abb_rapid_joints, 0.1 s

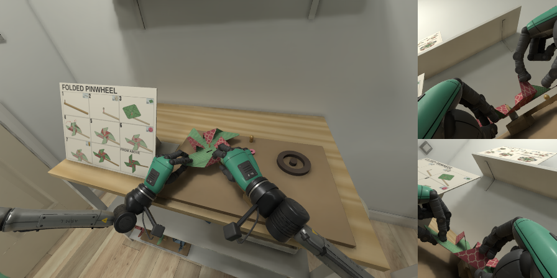R joints 39 29 -57 118 -18 -26 53, 505 109 84, 57 55 -61, 44 43 79, 22, tips 15 28 124, 24 65 126, 6 65 125, -10 40 66, -21 39 60. L joints 74 82 -110 123 -88 -59 149, 501 219 60, 85 -34 -40, -38 14 -91, 0, tips 15 -39 124, 24 -52 126, 6 -53 125, -10 -43 56, -22 -42 51. Torso joints 151. Base. Head 17 26. Camera 198 27 438, 72 26 -64, 28 -96 -7
T_ROB_R: MoveAbsJ [39.1,28.7,-57.5,118.3,-18.4,-25.6,53.0], vmax, fine, tool0;
T_ROB_R: g_MoveTo 21.8;
T_ROB_R: Set_thumb [14.9,28.5,124.2];
T_ROB_R: Set_index [23.7,65.4,125.5];
T_ROB_R: Set_middle [6.2,65.0,125.0];
T_ROB_R: Set_ring [-9.7,39.9,66.0];
T_ROB_R: Set_little [-21.5,38.7,59.7];
T_ROB_L: MoveAbsJ [74.5,81.6,-110.0,123.1,-87.7,-58.9,149.2], vmax, fine, tool0;
T_ROB_L: g_MoveTo 0.0;
T_ROB_L: Set_thumb [14.7,-38.8,124.1];
T_ROB_L: Set_index [23.5,-52.0,125.6];
T_ROB_L: Set_middle [6.0,-53.1,124.8];
T_ROB_L: Set_ring [-10.1,-43.3,55.8];
T_ROB_L: Set_little [-22.0,-41.6,50.6];
Set_torso [150.9];
Set_base [0.0,0.0,0.0];
Set_head [17.0,26.0];

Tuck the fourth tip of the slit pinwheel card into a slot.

T_ROB_R: MoveAbsJ [38.6,25.6,-57.3,113.8,-20.2,-23.4,52.9], vmax, fine, tool0;
T_ROB_R: g_MoveTo 22.2;
T_ROB_R: Set_thumb [14.8,28.6,124.2];
T_ROB_R: Set_index [23.8,66.0,124.9];
T_ROB_R: Set_ring [-9.8,40.3,65.4];
T_ROB_R: Set_little [-21.3,38.7,59.7];
T_ROB_L: MoveAbsJ [74.5,81.7,-110.0,123.2,-87.6,-58.8,149.1], vmax, fine, tool0;
T_ROB_L: Set_thumb [15.1,-48.9,120.8];
T_ROB_L: Set_index [22.0,-44.5,122.6];
T_ROB_L: Set_middle [5.5,-50.2,122.8];
T_ROB_L: Set_ring [-10.2,-43.6,55.6];
T_ROB_L: Set_little [-21.5,-41.7,50.9];
Set_base [-0.2,0.1,0.0];
